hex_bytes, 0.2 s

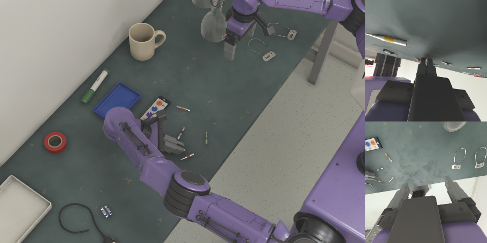R 198 1351 1080, 0 100 0, 57 0 82, 94. L 29 1528 837, 76 64 2, -3 0 100, 6. Camera 1546, 2 86 52, 100 -3 0

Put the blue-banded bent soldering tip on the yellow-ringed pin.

8008008008008008000007F98017F4800800800FFF
